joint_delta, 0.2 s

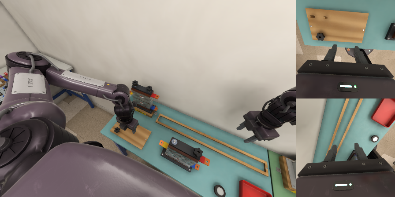R joints 112 42 -127 94 -67 15 19, 518 -259 265, 0 0 -100, -87 -50 0, 52. L joints 93 68 -125 127 -63 -18 -37, 315 267 157, 0 0 -100, -2 -100 0, 52. Torso joints 872. Base. Camera 123 38 778, 56 31 -77, 48 -88 0

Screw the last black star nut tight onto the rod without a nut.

R499499500498501500500500 L443577513454542486462500 T501 B500500500
